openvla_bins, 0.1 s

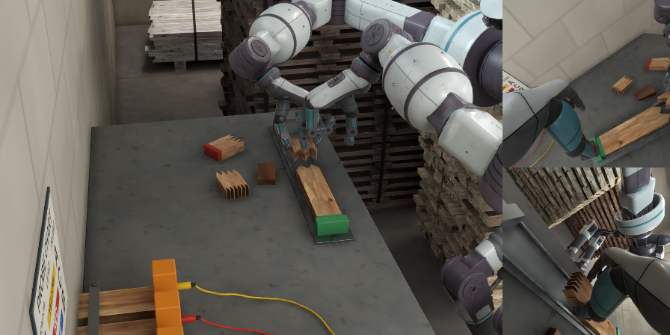R 130 -69 2017, 10 99 2, 99 -10 13, 33, tips 22 21 153, 21 93 155, 9 55 79. L 166 -61 1728, 2 88 48, 99 -9 13, 53, tips 21 -8 153, 21 -107 155, 9 -54 93. Base. Camera 985, -2 -88 -48

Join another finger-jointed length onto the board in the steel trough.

128 134 131 128 128 128 38 128 128 128 128 128 128 128 128 128 128 128 128 128 128 128 113 128 128 128 128 128 128 128 128 128 128 128 128
